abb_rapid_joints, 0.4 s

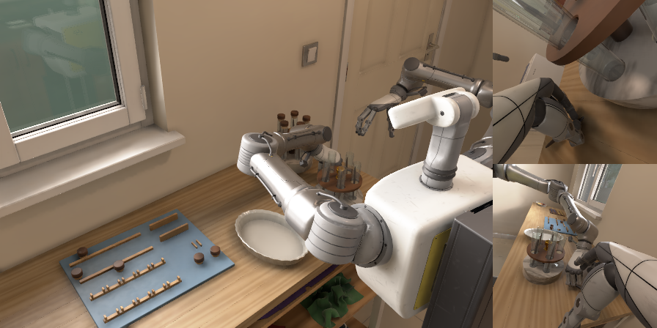R joints 60 85 -50 93 142 -75 -45, 560 -367 1025, -25 28 -93, 35 92 18, 104, tips 9 -10 133, 25 112 135, 6 113 135, -11 113 131. L joints 89 14 -86 73 116 -40 -69, 630 -219 852, 29 -19 -94, 55 83 0, 0, tips 18 -43 122, 19 -61 124, 7 -47 76, -11 -44 68. Torso joints 668. Base. Camera -424 741 1799, 73 -42 -54, -51 -86 -1
T_ROB_R: MoveAbsJ [59.7,84.7,-49.8,93.0,142.3,-75.4,-45.4], vmax, fine, tool0;
T_ROB_R: g_MoveTo 103.7;
T_ROB_R: Set_thumb [8.8,-10.0,133.1];
T_ROB_R: Set_index [24.9,112.3,134.9];
T_ROB_R: Set_middle [6.5,112.7,135.3];
T_ROB_R: Set_ring [-11.3,113.1,131.3];
T_ROB_L: MoveAbsJ [88.5,14.2,-86.2,73.0,115.8,-40.1,-68.5], vmax, fine, tool0;
T_ROB_L: g_MoveTo 0.0;
T_ROB_L: Set_thumb [18.4,-43.2,122.1];
T_ROB_L: Set_index [19.4,-61.1,123.6];
T_ROB_L: Set_middle [6.7,-46.9,75.9];
T_ROB_L: Set_ring [-10.6,-43.6,67.6];
Set_torso [668.5];
Set_base [0.0,0.0,0.0];

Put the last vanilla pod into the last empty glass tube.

T_ROB_R: MoveAbsJ [59.8,84.6,-50.0,93.0,142.3,-75.3,-45.6], vmax, fine, tool0;
T_ROB_R: Set_thumb [8.8,-9.9,133.1];
T_ROB_R: Set_index [24.9,112.2,134.9];
T_ROB_R: Set_middle [6.5,112.7,135.4];
T_ROB_R: Set_ring [-11.4,113.0,131.4];
T_ROB_L: MoveAbsJ [91.1,15.4,-85.8,74.2,117.5,-40.9,-67.6], vmax, fine, tool0;
T_ROB_L: Set_thumb [18.4,-46.6,121.1];
T_ROB_L: Set_index [19.4,-58.2,122.6];
T_ROB_L: Set_middle [6.7,-47.0,72.4];
T_ROB_L: Set_ring [-10.6,-44.6,65.0];
Set_torso [669.6];
Set_base [-0.1,-0.1,0.0];
